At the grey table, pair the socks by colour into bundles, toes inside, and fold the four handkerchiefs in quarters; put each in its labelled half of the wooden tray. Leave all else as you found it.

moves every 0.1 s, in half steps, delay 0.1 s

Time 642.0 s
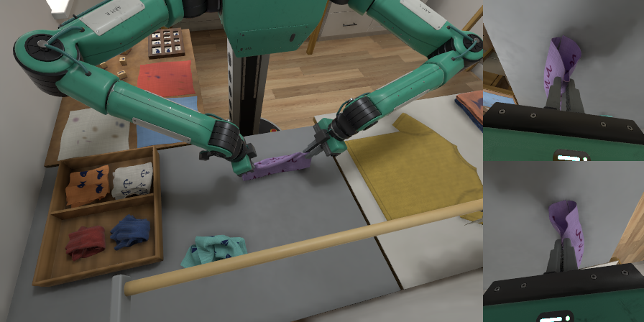C558 R516660342539590519477489597002e410574351 L562660354456590499523511403009e663597404

R505522475508500503500 L505522475507500500500
R505522475506500502500 L505522475507498500500
R506522473507500500500 L505522475508500503500
R506520473509500501500 L508522474508500503500
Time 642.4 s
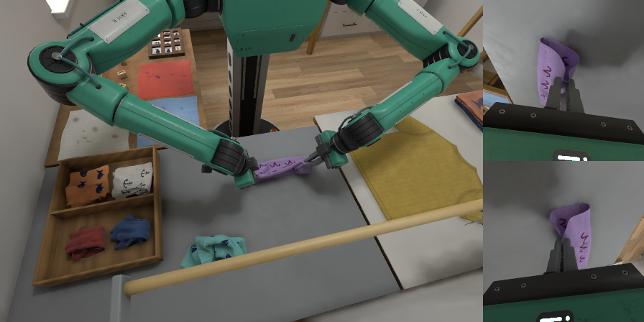C558 R517666336537590524477483596002e415578349 L563665347455589505524517404009e660600401

R505520475508502503500 L508522474509500501500
R505520475508500503500 L505520475509500501500
R505520472509500501500 L505520475509500501500
R508518471511500502500 L506518473509500501500
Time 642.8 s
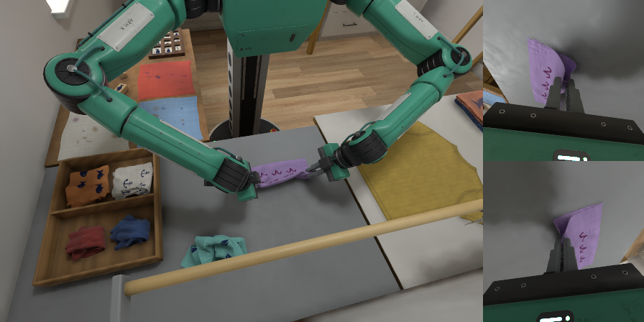C558 R519671330536588531477477595002e420583346 L565671341453588511523524406009e656603398

R506518473509500504500 L508516471509500501500
R508514471511500502500 L506516473511500502500
R506512473511500502500 L506514473511500502500
R503506485 L504506483
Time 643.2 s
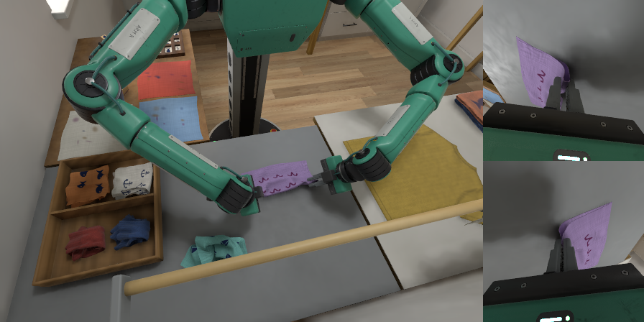C558 R520675324534586537478469593002e427587344 L567674335452586517523531408009e650606394

L501500496
R499498502
R499498502
hold
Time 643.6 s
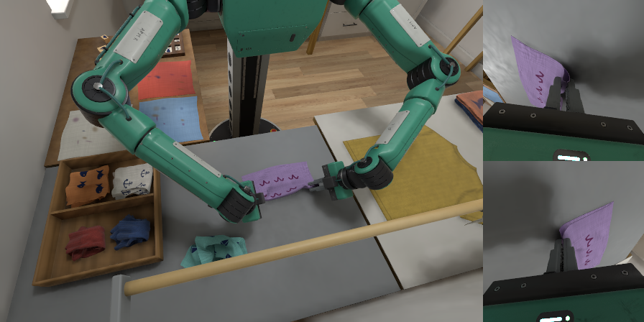C558 R521676321533585540478466591002e430589343 L567676332452585520522534409009e648607393

L502500501502500501500
R501498498500500500526 L501498498502500501519
R503498485 L504498488
R504498481 L505498482
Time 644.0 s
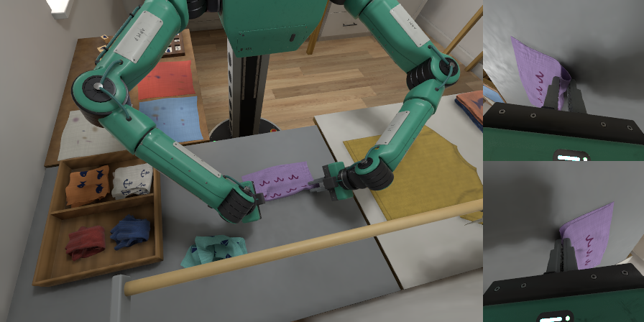C558 R521676320533585540478466591004e430589343 L567676332451585521522535409024e648607393

R502498489 L504498488
hold
hold
hold
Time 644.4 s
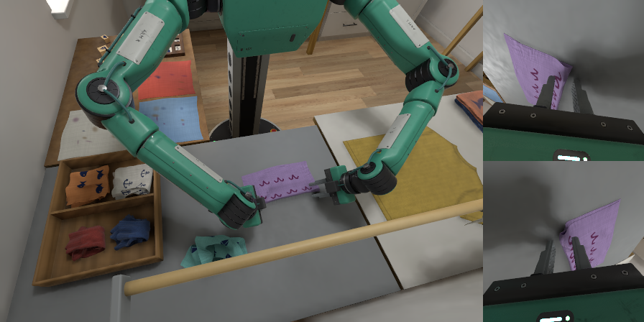C558 R522676317533585540478466591028e432589342 L568676329451585521522535409028e647607391

hold
hold
R500500500
hold
R499498502
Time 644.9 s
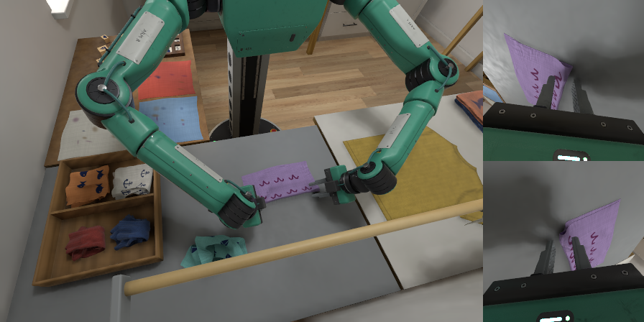C558 R522676317533585540478466591028e432589342 L568676329451585521522535409028e647607391

hold
hold
R497470491e502486497 L507472493
R494446484e502472494 L513448487
R495450489e501476496 L510450492497502498500
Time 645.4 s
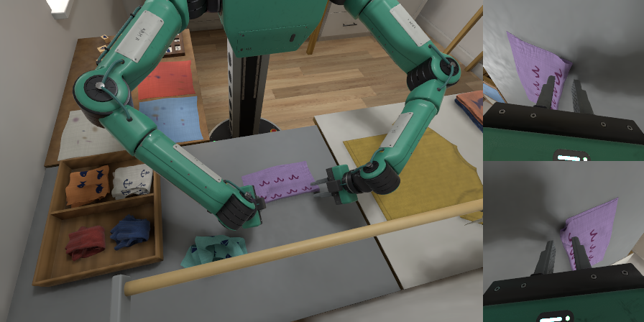C558 R521672315534585540478466591028e431588342 L569672327451585521522535409028e647606391

R500466500496496499500e498486499 L502468504496506495500
R502472501491492499500e498484499 L499476509493510493500
R501476503489490498503 L496478512490512490500
R502478504488488496500 L495478514489516488500
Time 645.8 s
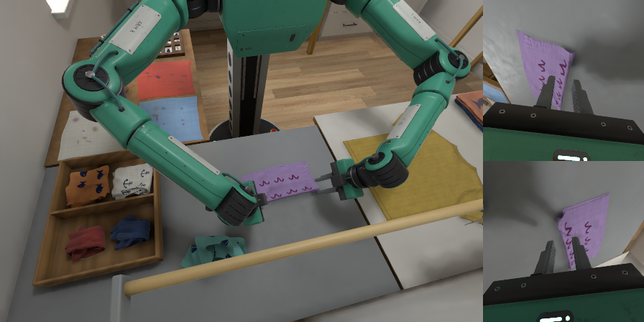C558 R521665315533587538474470592028e430582342 L570665328456588520518530406028e649600390

R504478505483486496500 L493480517487520487503
R504480505483484496500 L492482519485524487500e496470488
R504482505485482494500 L492484522483526486500e496470488
R504484505484480491500 L492486522481528485500
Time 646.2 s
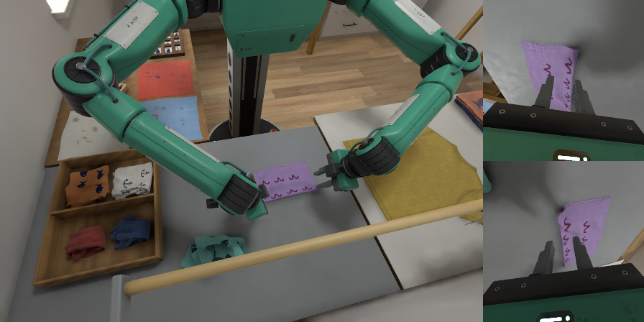C558 R521661315532589532464480591031e428579343 L568662331467593517507520402031e649595389

R504488505486480493503 L491488520483530486503
R504490505487478494500 L490490522483530486500
R505490506488476492500 L490490522484530489500
R506492509492476494500 L491494520485532490500
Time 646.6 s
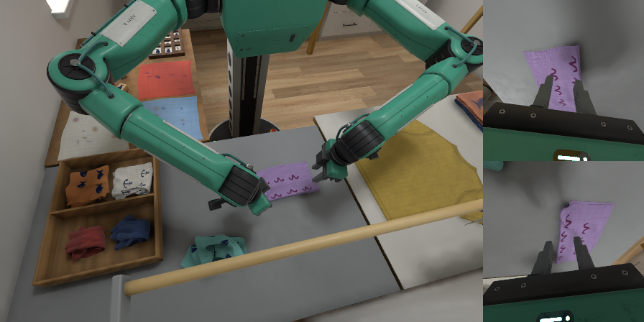C558 R522659316533591527449493586034e426578343 L566659335481598510487507401034e648589387

R504496508493476495503 L491496520488530489500
R505496506497476498500 L489496519491528489500
R507498507498476499500 L488498518492528487504
R509498508500476500500 L488498518493528485500
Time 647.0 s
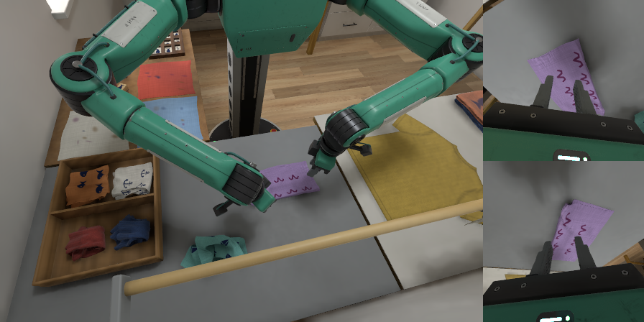C558 R523657317531591529432500573037e426579343 L564659340492600503462500408034e646586385

R509498508500474500500 L485498519493528485500
R510498510500472500500e533500487 L483500518490526486500
R512498511500472500504 L479502517489526485500
R515498510500474500500 L479502517489526485500
